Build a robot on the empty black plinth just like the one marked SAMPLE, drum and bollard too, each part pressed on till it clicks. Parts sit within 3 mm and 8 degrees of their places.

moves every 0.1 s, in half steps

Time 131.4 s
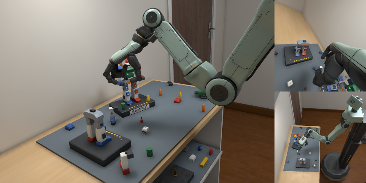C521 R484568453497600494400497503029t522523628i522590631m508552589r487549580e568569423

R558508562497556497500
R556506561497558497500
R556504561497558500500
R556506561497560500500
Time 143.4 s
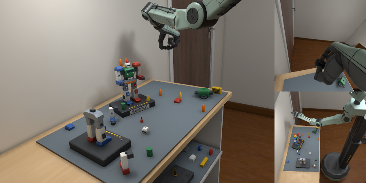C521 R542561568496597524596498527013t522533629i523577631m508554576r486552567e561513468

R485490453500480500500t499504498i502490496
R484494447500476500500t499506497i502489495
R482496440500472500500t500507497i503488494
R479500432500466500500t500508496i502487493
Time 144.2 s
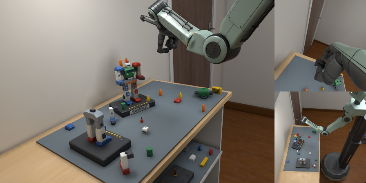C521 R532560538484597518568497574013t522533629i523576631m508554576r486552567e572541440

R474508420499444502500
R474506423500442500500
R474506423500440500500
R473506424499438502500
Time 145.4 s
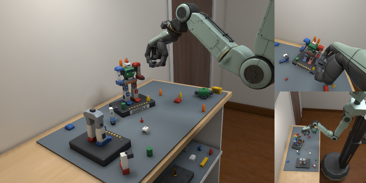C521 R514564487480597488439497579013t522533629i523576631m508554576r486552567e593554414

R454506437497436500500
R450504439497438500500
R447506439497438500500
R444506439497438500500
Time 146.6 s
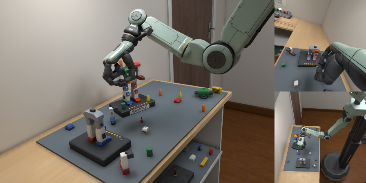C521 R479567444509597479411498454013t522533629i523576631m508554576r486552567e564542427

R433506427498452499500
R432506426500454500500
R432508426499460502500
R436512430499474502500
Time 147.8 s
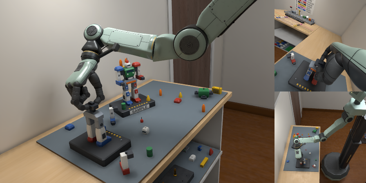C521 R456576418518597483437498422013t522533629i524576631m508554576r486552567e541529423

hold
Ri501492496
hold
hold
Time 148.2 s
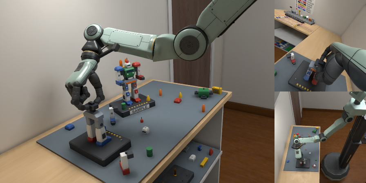C521 R456576418517597483437498422013t522533629i524577631m508554576r486552567e541529423

R499502502503502500500
R499504502504506498500
R502506501
R500506500
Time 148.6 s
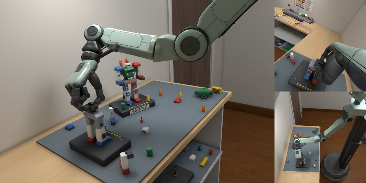C521 R456577418518597485435500424013t522533629i524577631m508554576r486552567e542530422

R500506500
R500506500
R500510500
R500514500
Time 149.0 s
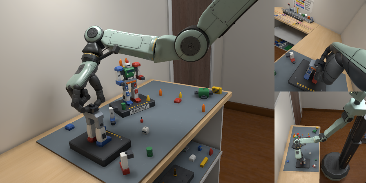C521 R456578418518597485435500424013t522533629i524576631m508554576r486552567e542530422

hold
hold
R500510500500498500500t499505498i501490496
R500516500t500507497i502488495
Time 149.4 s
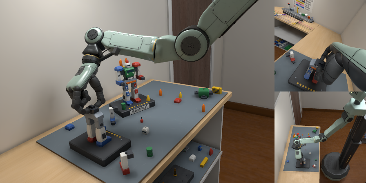C521 R456579418518597485435500424013t523533629i524577631m508554576r486552567e542530423

R500520500500498500500t499509496i502486494
R500524500t499510496i502485494
Rt499512495i502484493
Rt501512495i503485494
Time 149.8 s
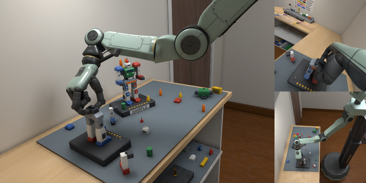C521 R456580418517597484436499423013t523533628i523576630m508554576r486552567e541529423

R502512501
R502502501
R500496500
R500492500
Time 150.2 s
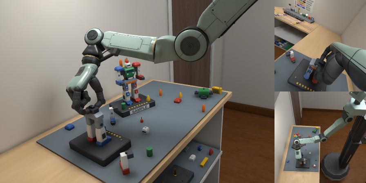C521 R456580418517597485436499423012t524534629i524577631m508554576r486552567e542530423

R501492498
Rt500511495i502486493
R500494500t500512494i502484492
hold
hold
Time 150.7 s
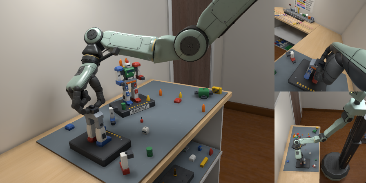C521 R456579418518597485436500423012t523533629i523576631m508554576r486552567e542530423

R500494500t500510496i502488494
R500492500t500503498i501496498
R500492500t500499500i500501500
R500490500
R500484500t500499500
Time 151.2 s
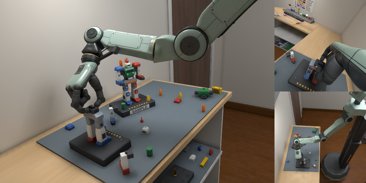C521 R456578418518597485436499423014t523533629i523578632m508554576r486552567e541529423

R505480504t500499500i500501500
R525470526500502500500t500496499i499505499m500499505r500498504
R548468551502506501500t500493501i499508499m500498508r500497507
R568488571500508503500t499491500i499509499m500498509r500497508
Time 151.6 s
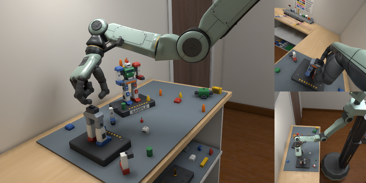C521 R461572424516598485435499424020t523528629i523583631m508552580r487549571e545532424

R582512583500508503500i499507499m500500507r500499507
R585524588503508503500t499498499m500501505r500500505
R581528587503510503500i500501500m500501503
R582528586503512503500m500500502
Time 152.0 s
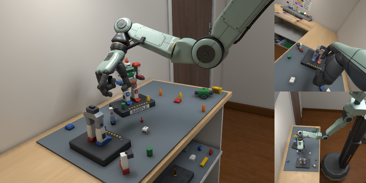C521 R478575443511598485429498429029t522523629i522589630m508553588r487548579e559539429

R584528587505512504500r500500501
R584526587506512505500
R584526587505514504500
R582528586505514504500
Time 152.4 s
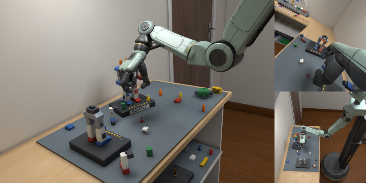C521 R496581463505599487422496437028t522523629i522589630m508552589r487548580e572544432

R581528584506512505500
R579526586507512504500
R582528586506514502500
R582528586506514502500
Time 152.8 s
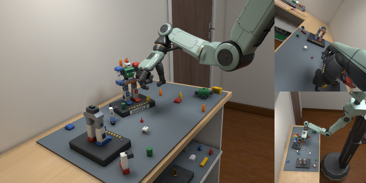C521 R514587482500600490417495445028t522523629i522589630m508552589r487548580e581545436

R581526587507512504500
R581524587507512504500
R582526586506510502500
R581528584506510502500
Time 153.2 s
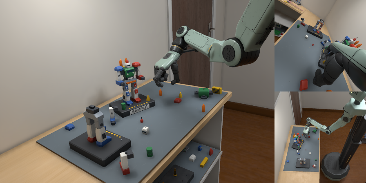C521 R531593502496600494412494453028t522523629i522589630m508552589r487548580e588543443

R576532583504508501500
R564540570504506501500
R550548556
R532546533504502498500
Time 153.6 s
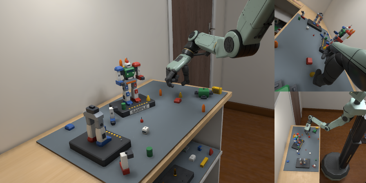C521 R546602517494600496410493457028t522523629i522589630m508552589r487548580e593538454

R515538516
R503524505501502498500
R500510503
hold
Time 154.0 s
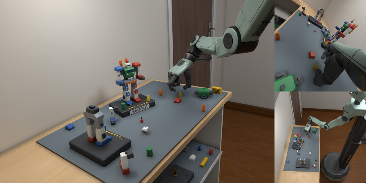C521 R548607520494600497410493458028t522523629i522589630m508552589r487548580e593536456

hold
hold
hold
hold
R500514497t500503500i500497500
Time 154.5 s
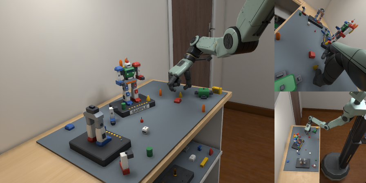C521 R548608520494600498410494458028t522523629i522589630m508552589r487548580e593536456

R501528496t501504500i501495500
R501534496
R500532500t500504500i500495500
R500524500t500504500i500495500
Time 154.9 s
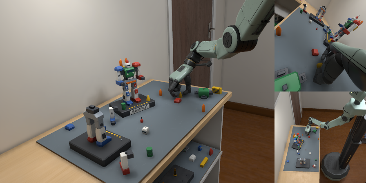C521 R548614519494600497410494458021t522527629i523583630m508552589r487548580e593535458

R500514500i501495500
R500506500t500503500i501495500
R500502500t500503500i501495500
Rt500503500i500496500
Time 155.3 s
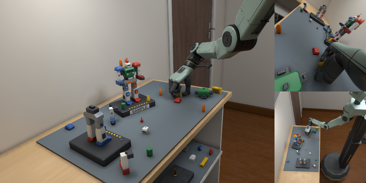C521 R548616519494600497410494458013t522532629i524576630m508552589r487548580e593535458

Rt500503500i500496500
Rt500504500i500496501
Rt500504500i501495500
Rt500504500i501495500
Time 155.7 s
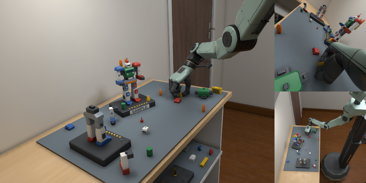C521 R548616519494600497410494458007t522536629i524571631m508552589r487548580e593535458

Rt500504500i501495500
R500502500t500502499i500498499
Rt501506497i501494496m500500497r500500497
Rt501510495i502490494m500500496r500500496
Rt501511495i502490494m500500496
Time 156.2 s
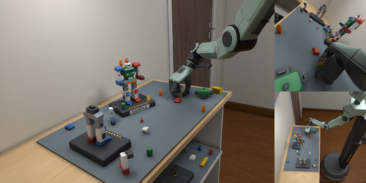C521 R548616519494600497410494458005t523537629i525570631m508552586r487548576e593535458

R500502500t501513495i502488494m500500496r500500497
Rm500500496r500500497
R500500500m500500496r500500497
R498490499m500500496r500501497
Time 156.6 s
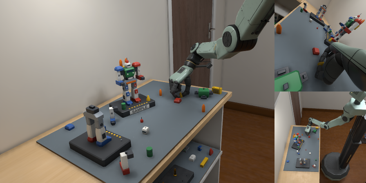C521 R548616519495600497410494458005t522537629i525570631m508552581r487549573e593535458

R497476497m500500496r500501497
R489456491500502500500
R481440482500506500500i502487493m500501498r500501497
R468440467500508500500
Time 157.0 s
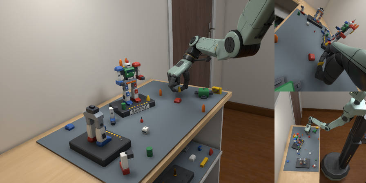C521 R545605516494600498408494461005t522537629i525570631m508553577r487550569e593539452

R446454446499510502500
R430474425499512502500m500501499r500502499
R426490414500514500500
R429498408500516500500
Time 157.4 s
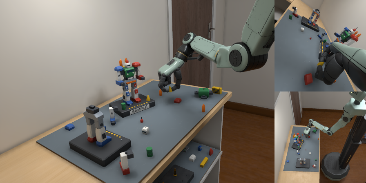C521 R532600502494600499405494468005t522537629i525570631m508554576r486552568e591547436

R433500406499518502500
R437502407499520502500
R436502409499520502500
R428502415499520502500
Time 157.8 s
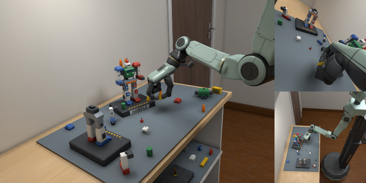C521 R516600479495600500401495485005t522537629i525570631m508554576r486552568e593553418

R416502429499520502500
R405500442500518503500
R397500454500518503500
R393502459500518503500
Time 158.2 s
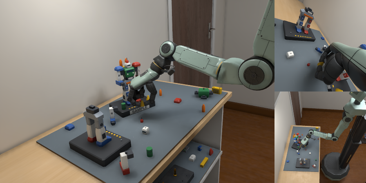C521 R497601468495600500400495497005t522537629i525570631m508554576r486552568e590554412

R394500457500516503500
R397500452500514503500
R398500447500514503500
R402500443502514501500
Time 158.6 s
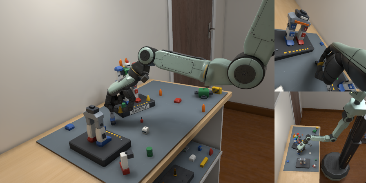C521 R472601455495600501401495510005t522537629i525570631m508554576r486552568e581552413

R404500440502512501500
R411504438500508503500
R423510442500506503500
R441518452
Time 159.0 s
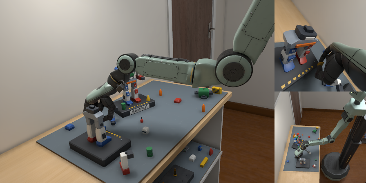C521 R454602442494600502402494516005t522537629i525570631m508554576r486552568e570548411

R463524469
R483526486
R493518496
R499508502
